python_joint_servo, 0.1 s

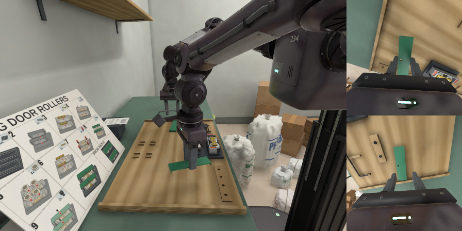R joints 112 36 -128 91 -65 17 -120, 530 -229 903, 0 0 -100, 99 -12 0, 44. L joints 111 41 -120 110 -70 9 -4, 450 183 905, 0 0 -100, 32 -95 0, 34. Torso joints 709. Base. Camera 459 624 1221, 7 -93 -36, -100 -7 -4
right.servo_j([1.958, 0.625, -2.235, 1.586, -1.139, 0.301, -2.102])
right.gripper.move(0.044)
left.servo_j([1.936, 0.713, -2.098, 1.922, -1.214, 0.155, -0.078])
left.gripper.move(0.034)
torso.move(0.709)
base.move(0.000, 0.000, 0.000)

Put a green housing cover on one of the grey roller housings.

left.servo_j([1.880, 0.595, -2.019, 1.885, -1.236, 0.154, 0.327])
left.gripper.move(0.000)
